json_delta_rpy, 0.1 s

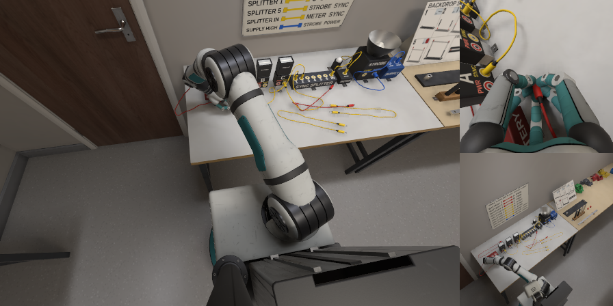R 650 56 784, -4 -68 -73, 4 73 -68, 8, tips 0 -14 144, 11 -3 142, 6 8 142, -6 8 142, -11 -3 142. Base. Camera 5 178 1539, 44 -8 -90, -17 -99 0

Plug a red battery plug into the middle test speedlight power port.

{"arm": {"grip": 0.10, "middle": {"middle_x": 0.4, "middle_y": 0.2, "middle_z": 1.3}, "ring": {"ring_x": 0.3, "ring_y": 0.3, "ring_z": 1.5}}}
